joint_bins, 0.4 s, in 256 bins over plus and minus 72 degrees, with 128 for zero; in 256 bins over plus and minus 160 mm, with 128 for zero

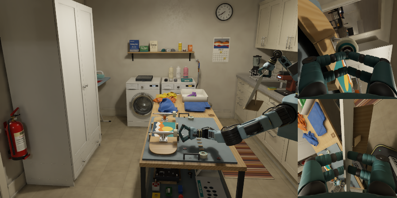R joints 118 67 -70 80 -85 111 0, 483 -419 410, 42 13 -90, -86 -27 -44, 0, tips 19 -7 107, 19 5 107, -19 6 107, -19 -7 108. L joints 54 55 -80 90 -24 -82 -84, 618 454 103, 70 71 0, 18 -18 97, 3, tips 19 9 109, 19 -10 109, -19 -5 107, -19 5 107. Torso joints 690. Base. Camera -370 1493 738, 75 -60 -26, -63 -78 -1

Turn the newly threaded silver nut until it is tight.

128 128 128 128 128 128 128 0 128 128 128 128 128 128 128 128 128 128 128 128 132 129 120 128 129 127 89 0 128 128 128 128 128 128 128 128 128 128 128 128 128 128 128 128
